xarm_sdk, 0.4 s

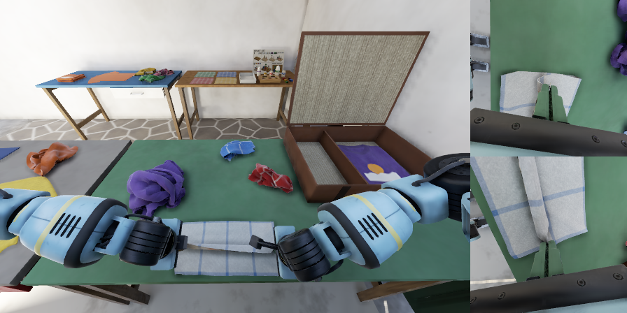R 345 -131 839, 34 1 -94, 94 0 34, 2. L 357 173 847, 32 -1 -95, 95 1 32, 2. Base. Head 0 41. Camera 169 0 1377, 75 0 -66, 0 -100 0
right.set_servo_cartesian([344.8, -131.2, 838.6, 160.0, -0.3, 90.3])
right.set_gripper_position(18)
left.set_servo_cartesian([357.4, 172.7, 847.4, 161.4, 0.8, 90.6])
left.set_gripper_position(18)
base.move(0.0, 0.0, 0.0)
head.move(-0.1, 41.4)

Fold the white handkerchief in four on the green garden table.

right.set_servo_cartesian([379.7, -129.1, 866.0, 165.6, -0.5, 90.3])
right.set_gripper_position(43)
left.set_servo_cartesian([412.0, 173.9, 884.3, 168.5, 0.3, 90.7])
left.set_gripper_position(42)
head.move(-0.1, 41.5)
